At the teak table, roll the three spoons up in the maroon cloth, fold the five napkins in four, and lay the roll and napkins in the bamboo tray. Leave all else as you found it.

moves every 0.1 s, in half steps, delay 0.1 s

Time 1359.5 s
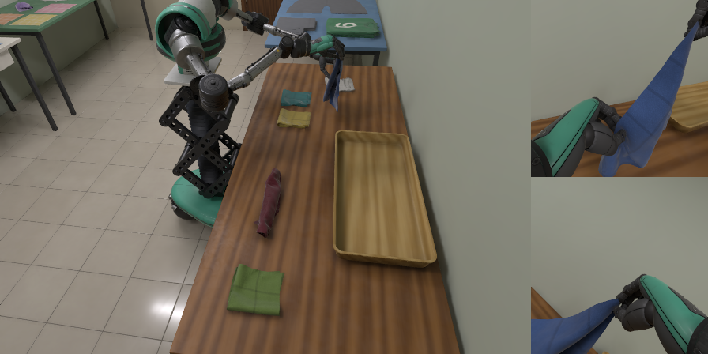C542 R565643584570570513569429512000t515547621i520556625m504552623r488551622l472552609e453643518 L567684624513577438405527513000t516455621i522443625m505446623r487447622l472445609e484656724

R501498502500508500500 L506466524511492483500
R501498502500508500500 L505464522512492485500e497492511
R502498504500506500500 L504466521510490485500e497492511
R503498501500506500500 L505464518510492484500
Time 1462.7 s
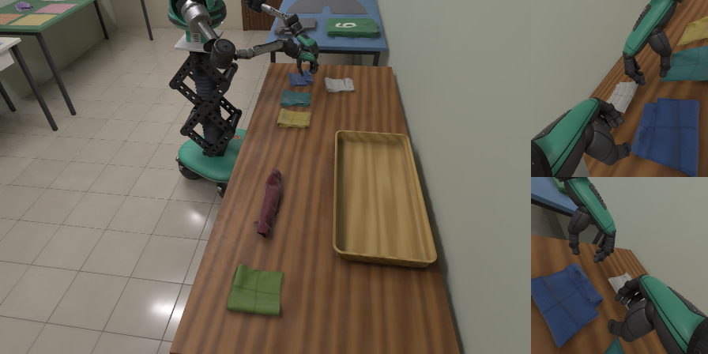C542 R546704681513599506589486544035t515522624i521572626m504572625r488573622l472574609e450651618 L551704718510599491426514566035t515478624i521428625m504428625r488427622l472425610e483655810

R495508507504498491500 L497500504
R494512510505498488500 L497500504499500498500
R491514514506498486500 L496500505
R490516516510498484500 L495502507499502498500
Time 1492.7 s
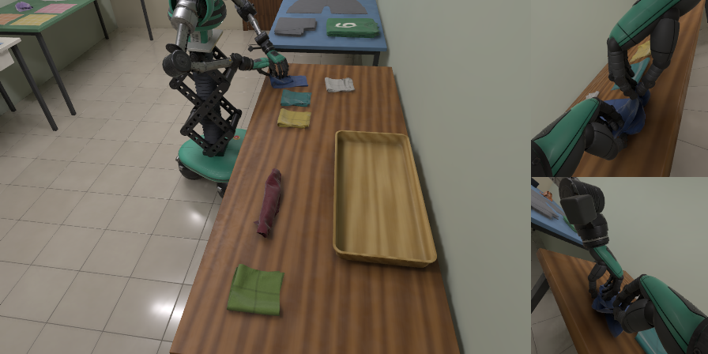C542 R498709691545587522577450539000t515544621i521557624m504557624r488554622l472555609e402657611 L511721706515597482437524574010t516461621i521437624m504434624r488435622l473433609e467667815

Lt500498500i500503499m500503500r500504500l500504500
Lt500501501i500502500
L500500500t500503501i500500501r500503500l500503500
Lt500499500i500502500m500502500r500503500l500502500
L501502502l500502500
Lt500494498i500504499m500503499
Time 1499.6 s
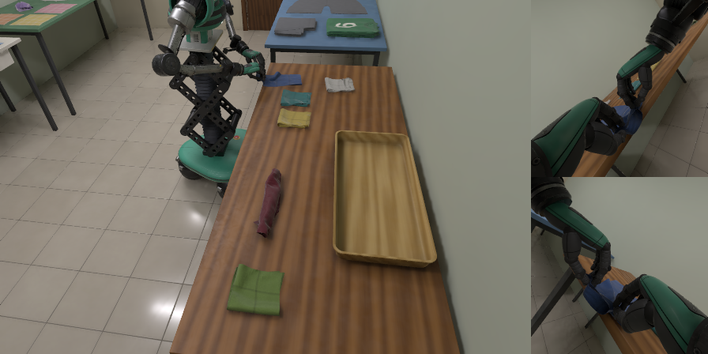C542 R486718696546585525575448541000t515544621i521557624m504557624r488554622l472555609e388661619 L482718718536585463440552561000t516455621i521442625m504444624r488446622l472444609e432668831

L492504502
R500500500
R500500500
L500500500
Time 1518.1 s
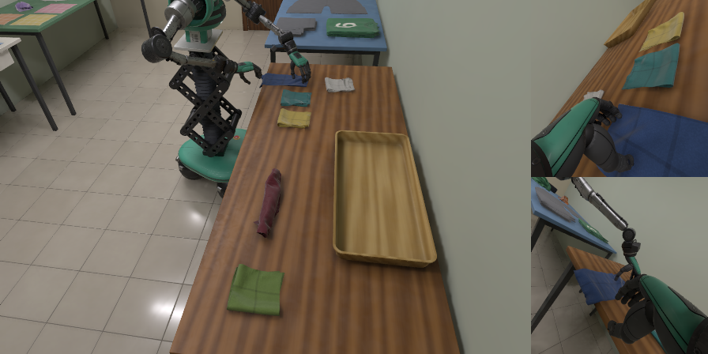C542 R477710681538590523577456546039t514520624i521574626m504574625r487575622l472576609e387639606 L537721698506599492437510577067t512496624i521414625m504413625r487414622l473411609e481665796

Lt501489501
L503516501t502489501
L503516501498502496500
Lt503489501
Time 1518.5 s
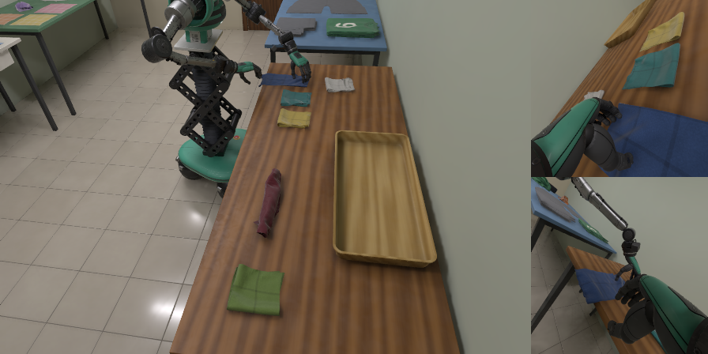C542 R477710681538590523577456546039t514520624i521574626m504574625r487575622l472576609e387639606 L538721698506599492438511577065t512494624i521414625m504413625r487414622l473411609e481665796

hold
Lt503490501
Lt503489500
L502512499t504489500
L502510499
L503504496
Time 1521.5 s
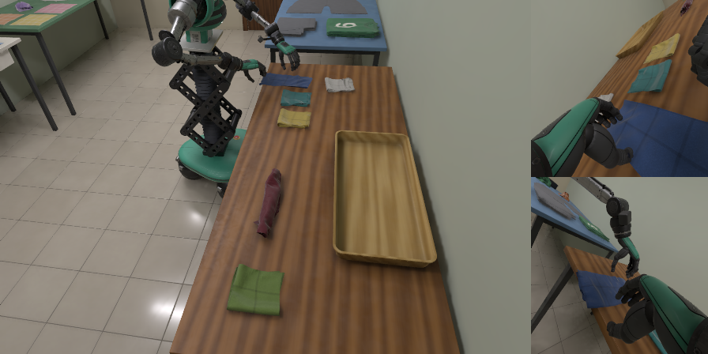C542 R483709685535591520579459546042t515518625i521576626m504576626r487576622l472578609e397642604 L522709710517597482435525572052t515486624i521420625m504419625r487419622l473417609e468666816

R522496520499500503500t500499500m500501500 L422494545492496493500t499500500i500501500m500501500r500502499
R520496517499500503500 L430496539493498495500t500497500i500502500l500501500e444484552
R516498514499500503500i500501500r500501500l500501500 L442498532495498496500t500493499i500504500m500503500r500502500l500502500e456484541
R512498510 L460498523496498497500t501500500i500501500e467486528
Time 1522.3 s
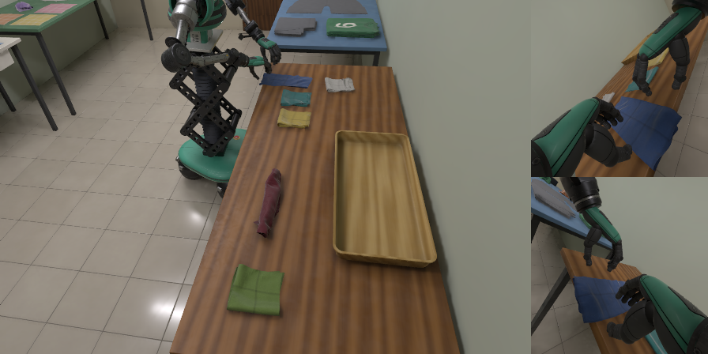C542 R489709691533593519580462547044t515517625i521577626m504577626r487577622l473579609e404649606 L501707722523594475434534567045t515482624i521423625m504423625r487422622l473420609e449662832

hold
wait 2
R499502503498500501500t500499500i500501500m500501500r500501500l500501500 L496504500499500498500
R499506507t500498500i500502500m500502500r500502500l500502500 L491508500
R498512513 L485514501
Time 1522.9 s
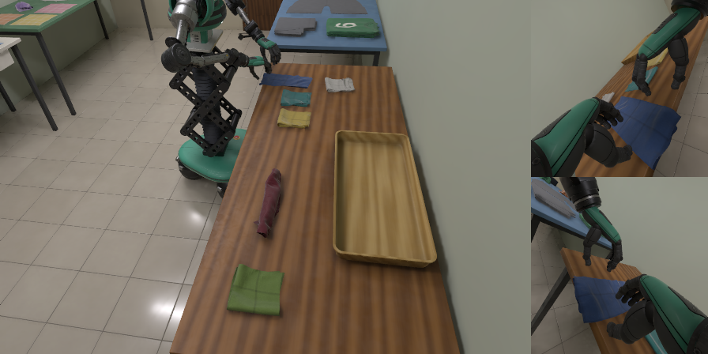C542 R489709691533593519580462547045t515517625i521577626m504577626r487577622l473580609e404649606 L500707722524594475434534567045t515483624i521423625m504423625r487422622l473420609e449663832

R496516518499500503500t500498500i500502500m500502500r500502500 L480518501499500498500l500501500
R493522522t500498500l500501500 L473524500
R494524523t500498500i500502500m500502500r500502500l500502500 L471528501496500497500
R494526523499500503500t500498500 L473528500496500497500
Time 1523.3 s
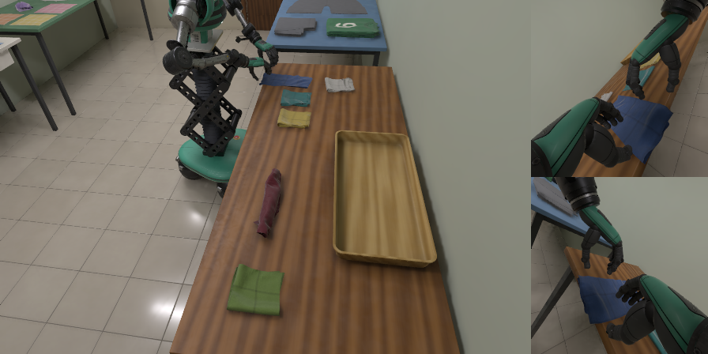C542 R488712694531593518580464547049t515515625i521579626m504579626r487580622l473581609e404653608 L497711722525594475435535567045t515483624i521423625m504423625r487422622l473421609e445664832

R495526521t500498500i500502500m500502500r500502500l500502500 L475528500496500497500
R495524516r500502500 L479526499496500497500
R495522512t500498500i500502500m500502500r500502500l500502500 L487524500498500496500t500499500i500501500r500501500
R498520505 L493520499498500496500m500501500
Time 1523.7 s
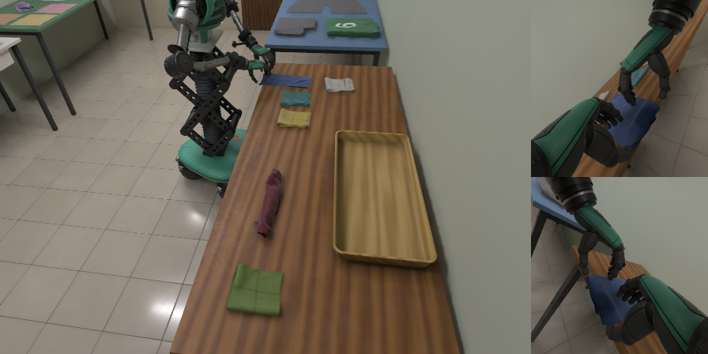C542 R487717698530594518581465547053t514513625i521581626m504581626r487582622l472584609e403659612 L492717722526592472435538566045t515483624i521423625m504423625r487422622l473421609e439666832

R499518503501500497500t501498500i500502500m500502500r500502500l500502500 L497518499496500497500m500501500
R502518499502500495500 L500518500496500497500
R502518499503500494500t500498500i500502500m500502500r500502500l500501500 L500518500495500496500i500501500r500501500l500501500e489506497
R501518497505500493500l500501500 L500516500m500501500e488506495
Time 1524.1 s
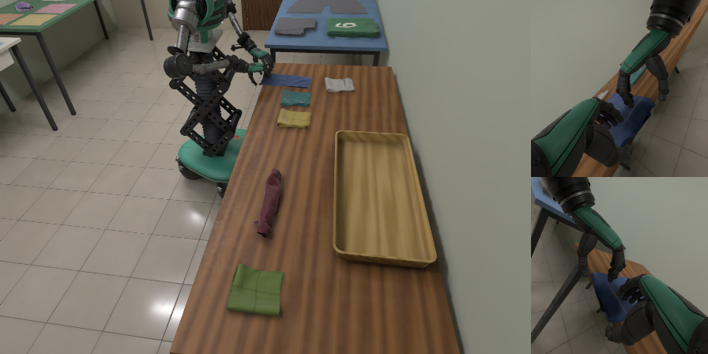C542 R487721699532593518580463547057t515511625i521583626m504583626r487584622l472586609e402661615 L491721722528591470436541565044t515482624i521424625m504424625r487423622l473421609e436667831

R501516497506500490500t500498500i500502500m500502500r500502500l500501500 L498514501495500496500e484506495
R501512497506500490500r500501500 L500510500495498496500
R502508499506500490500t500502500i500498500m500498500r500498500l500498500 L500510500495500496500t500498500i500503500m500503500r500503500l500502500
R503504501507500487500t500505500r500494500l500494500 L502506499495500494500t500497500i500502500m500501500l500503500
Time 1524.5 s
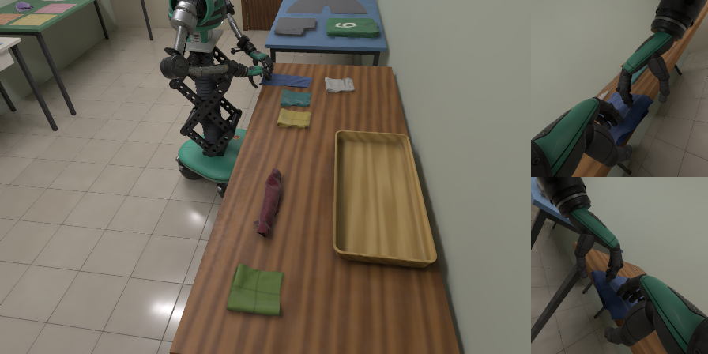C542 R487724698537590522578457546061t515509625i521585626m504585626r487586622l472587609e396664618 L491724722531589468437545564043t515482624i521425625m504425625r488424622l472422609e433669830

R503502501507500487500t500502500i500499500r500498500l500498500 L502504499492500493500t500492499i500504499m500502499r500504500l500505500
R505500502509500486500r500496500l500496500 L501502497492500493500t500496500i500503500m500503500
R506500503508500485500t500505500i500497500m500498500r500496500l500496500 L503502496492500493500i500502500m500501500r500505500l500505500
R506502503508500485500t500501500i500498500m500497500r500498500l500498500 L502502495491500491500t500494499i500504500m500503500r500505500l500505500
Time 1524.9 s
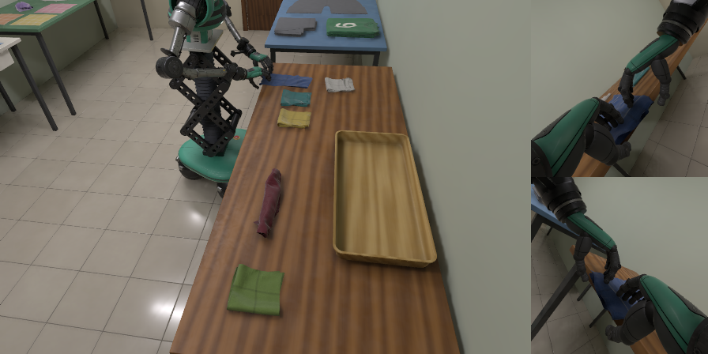C542 R488725699545585527574448543056t515512625i521583626m504583626r487582622l472583609e388667625 L492724721535586464439550562034t515477624i521429625m504427625r488428622l472426609e428670828

R506502503507500487500t500504500i500495500m500495500r500495500l500496500 L501504497491500491500t500497500m500503500
R504500503506500490500t500504500i500495500m500495500r500495500l500496500 L501504497495500494500t500497500i500504500m500504500
R502500504505500493500i500495500m500494500 L501502497497500495500t500498501i500503500m500504500r500502500l500501500
R500500504t500504500i500494500m500494500r500495500l500496500 Lt500501500i500499500m500499500r500503500l500503500
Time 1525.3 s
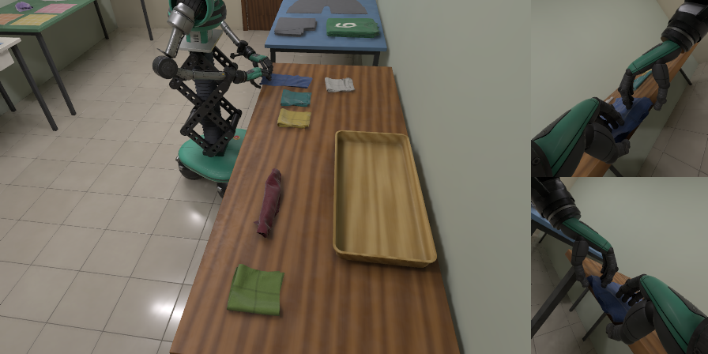C542 R490725699552580531568440541047t515516625i521579626m504578626r487576622l472578609e381671636 L492725720539582459442557559027t515473624i521432625m504431625r488433622l472431609e419673824

R502500504500502500500t500504500i500494500m500494500r500495500l500495500 L499500498500500500500t500493499i500503500m500502500r500504500l500504500
R498498505t500504500i500494500m500494500 L499498498t501487496i500507498m500504499r500504500l500504500
R498498505498500501500t500505500i500494500m500494500r500495500l500495500 Lt501484496i500509498m500505499
R496498505497500504500t500505500i500494500m500495500 L497498499501500502500t501488496i500508498m500504499r500502500l500502500
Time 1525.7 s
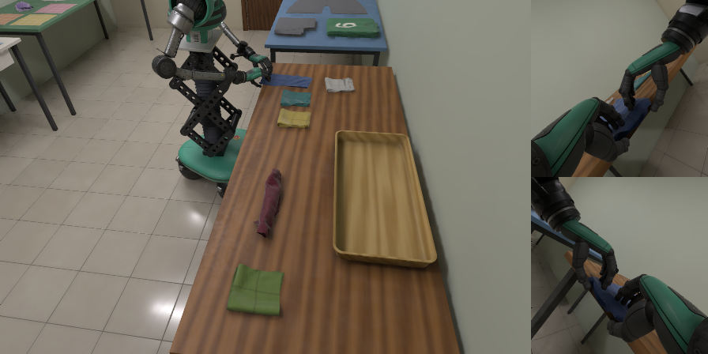C542 R490725700553579531568438540035t515520625i521571626m504571626r487570622l472572609e379672639 L492725720540582459443558559019t516468623i521435625m504433625r488437622l472435609e418673823

R496498505497500504500t500505500i500494500m500495500r500495500l500495500 L496498500m500503499r500502500
R495498503497500504500t500505500 Li500505499m500503500r500502500l500502500
R495498503t500505500i500495500m500495500r500495500l501495500 L498500501501500502500t500500501m500502500r500502500
R496498502499500503500t500506500 L498500501t500498500i500504499m500502500l500502500
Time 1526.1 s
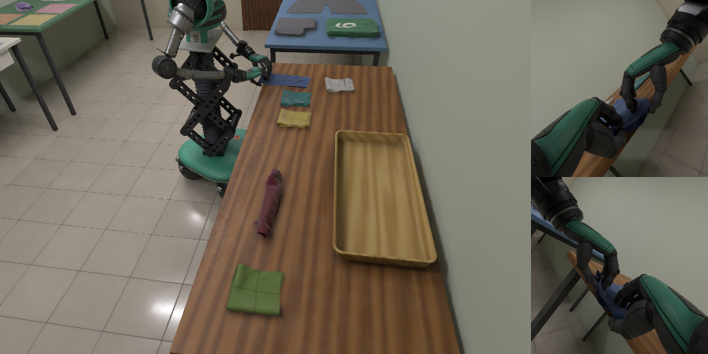C542 R489725701551580530569440541023t515526625i521565626m504565626r487565622l472567609e381671636 L491724720540582459443557559003t517457620i521440624m504437624r488439622l472437609e419673824

Rt500502499m500498499r500496500l500496500 Lt500496499i500505499m500503499r500502500l500502500
Rt500509497i499494498m500496498r500493500l500493500 Lt500498500i500504500m500502500
R498500501t501514496i499491497m500494498r500493500l500493500 Lt500501501i500503500r500502500l500502500
Rt501515496 Lt499502501i500502500
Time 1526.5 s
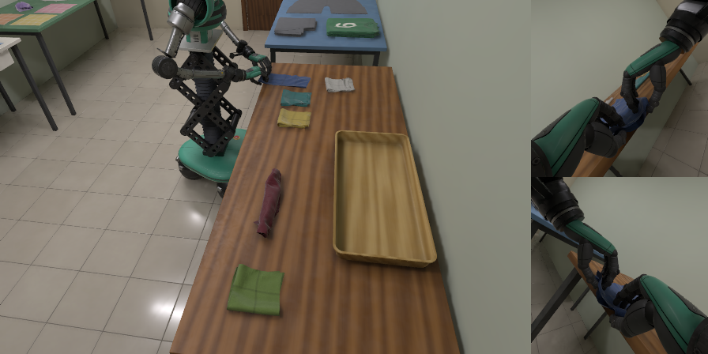C542 R488724701551581530570441541014t516532624i521561626m504562625r487560622l472562609e381670635 L491724720539582459442557559002t516457621i521441624m504439624r488441622l472439609e420672825

Rt501511497i500493498 Lt499503501i500501500r500502500l500502500
Rt500504499 Lt499504501
Rt500499500i500496499r500499500l500499500 Lt499504501i499500500
Rt499497501i500497500r500498500 Lt500504501m500500501
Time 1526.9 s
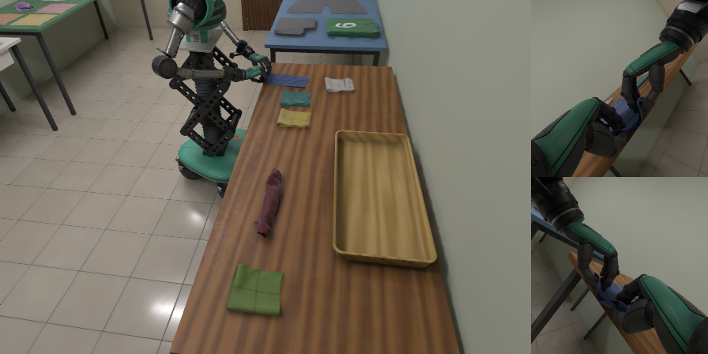C542 R488724702551581530570441541000t516543621i521557624m504559625r487555622l473557609e381670635 L491724720539582459442557559005t516460622i521441625m504439624r488443622l472441609e420672825

Rt499496501i500498500m500498500l500498500 Lt500503502
Rt499496501i500499500m500499500 Lt500503501i500499500
Rt500497501 L502502499t500502501
Rt500497501 Lr500502499l501501500
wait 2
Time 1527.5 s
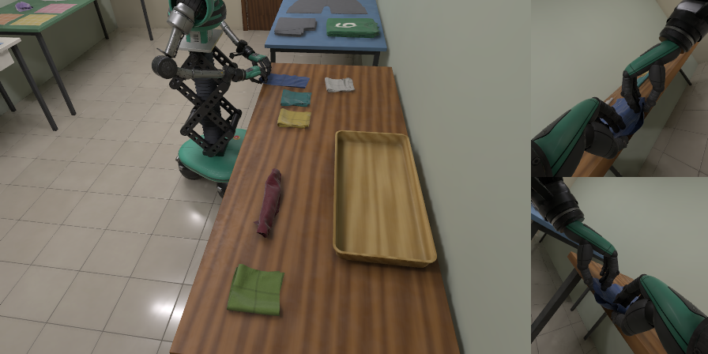C542 R488724702551581530570441541006t515536623i521557625m504559625r487554622l472555609e381670635 L491724720539582459442557559011t515466624i521440625m504439625r487444622l473442609e420672825

Rt500499501 Lr500501500
R500502500499500503500i500501500 L502502499503500501500t500497499i500502500m500501500
R500500500498500505500r500502500l500503500 L500500500504500503500t500496499
R502500499497500506500t500502500i500499500 L500498500505500504500t501491497i500505499m500502499
R502498499495500507500t501508498i500496499m501498500r500499500l500500499e536488456 L500498500503500505500t502485495i500508497m500504498
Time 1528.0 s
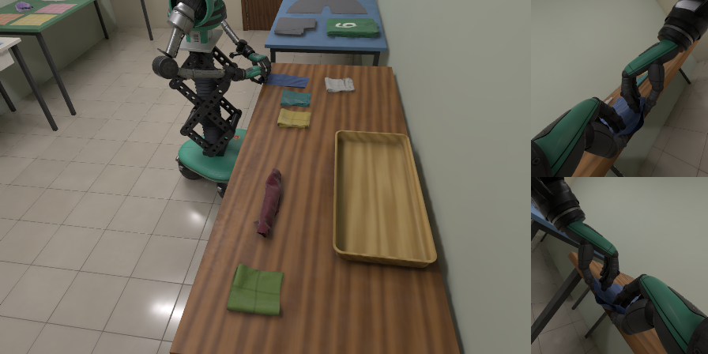C542 R488724702549582529571443541008t515535624i521558625m504559625r487555622l473556609e382670633 L491724720539583461442555560008t515463623i521441625m504439625r487444622l473443609e421672825

R500496500495500507500t501515495i499492498m501496499l500498500 L500496500503500505500t502483493i500510496m500506498
R500496500495500507500t502520492i499488496m501494498 L500496500504500503500
R500496500496500509500t502517493m500494498r500498499l500498500 L500496500504500503500t501487494r500501500l500501500
R499496498496500509500 L498496501505500504500i499510497
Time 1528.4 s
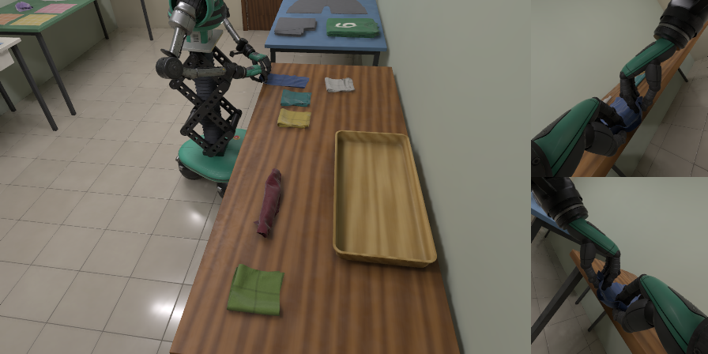C542 R488723702545585526574448543000t515543622i521556625m505557625r487553622l472555609e389668625 L491723720536585462440552561000t516457621i521443624m504442624r487445622l473443609e426671827

R501498497497500506500i499488495 Lt501487495m501504499r500501500
Rt502515493m500494497r500499500l500499500 Ll500501500
Ri499487495m500495498r500498500 Li499511496r500501500
Lt502486494i499512496m500505498r500502500l500502500
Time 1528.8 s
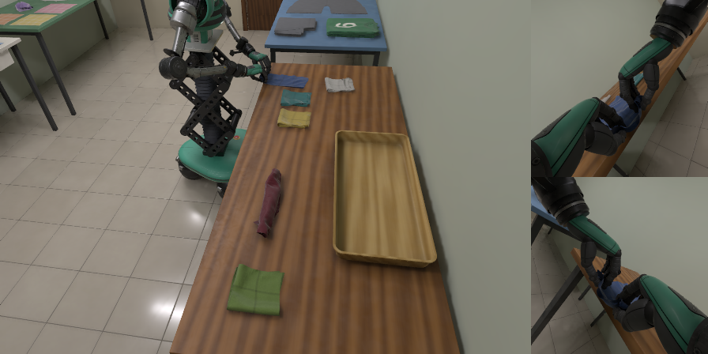C542 R488723701542587524575451544000t515544622i520557625m504555624r487551621l472553609e394666621 L491723720535586464440550562000t516456622i521442625m505443625r487446622l473444609e428670828

hold
R500500500l500499500
R500496500 L503496501501500502500
R502490499497500504500 L504490500504500503500m500505498
R504486498497500506500 L504486500506500503500i500513495
R505484497497500506500 L506486499507498505500t502486494
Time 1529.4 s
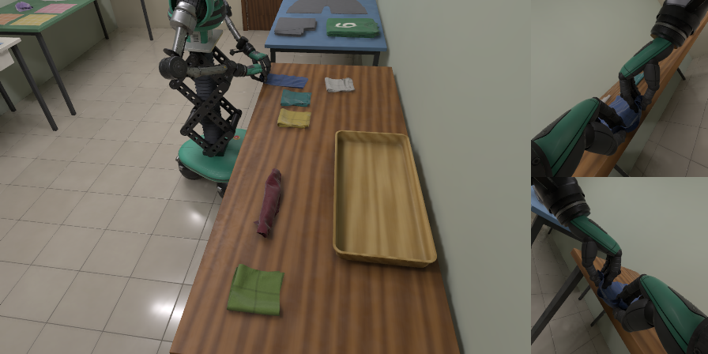C542 R488722702541588524576452544000t515544622i520557625m504555624r487550621l472552609e395665620 L491722720534587464439549562000t515456622i520442625m504444624r487448622l473446609e430670829

R504484498497500506500t502515494 L504486500505498506500
R502482499497500506500 L504484500505500506500
R504482498495500507500 L505484502505500504500t502486494r500501500l500501500
R504484498495500507500t502515493i500486495m501495498 L504482500505500504500
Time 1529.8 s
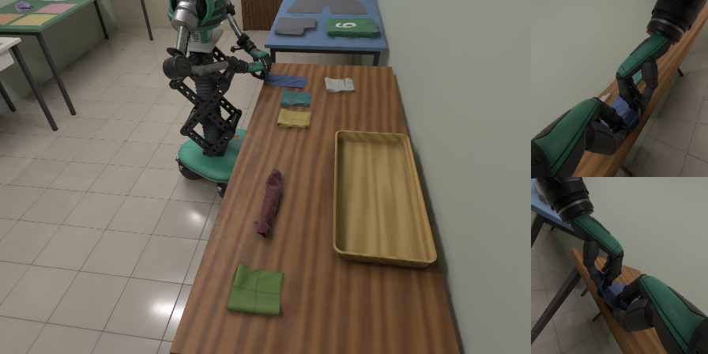C542 R488719701537590522578457545000t515545622i520557626m504554624r487550621l472552609e401663616 L491719720531590468437544564000t516455622i521443625m504444624r487448622l473446609e435668830

R503488496i500485495 L503488501505500504500
L503492501
Rr500499500l500499500
Rt501516493
